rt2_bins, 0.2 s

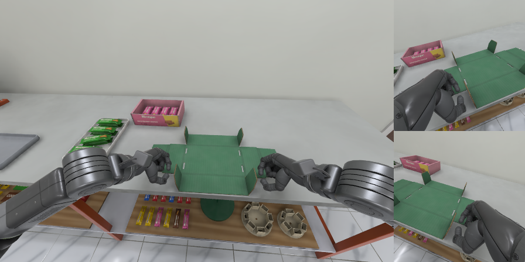R 448 -157 822, 2 46 -89, 100 -1 2, 3, tips 18 34 107, 18 60 108, 6 44 74, -10 40 66, -22 39 60. L 450 115 822, 1 -46 -89, -100 1 -2, 3, tips 18 -34 107, 18 -60 107, 7 -44 74, -10 -40 66, -21 -39 60. Base. Head 4 28. Camera 201 6 1221, 75 6 -66, 7 -100 -2

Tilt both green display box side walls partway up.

0 129 151 128 129 128 128 248 128 128 128 128 128 128 128 128 128 128 128 128 128 128 128 129 105 127 126 128 128 247 128 128 128 128 128 128 128 128 128 128 128 128 128 128 128 128 128 128 128 128
